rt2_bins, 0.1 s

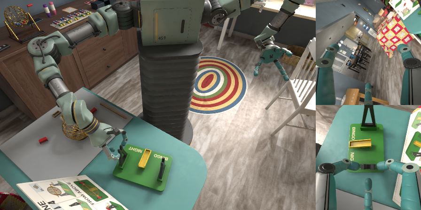R 539 -271 914, 21 49 -85, 63 -73 -27, 43, tips 0 -30 133, 26 14 133, -25 14 132. L 322 441 1101, 97 -24 -7, -25 -88 -41, 142, tips 0 82 147, 71 -41 147, -71 -41 147. Base. Camera 912 -166 1591, -66 9 -74, 12 99 1

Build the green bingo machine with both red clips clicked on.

0 127 124 133 126 128 128 167 128 125 130 132 130 131 124 130 132 128 128 128 128 128 128 0 128 128 128 128 128 128 128 128 128 128 128 128
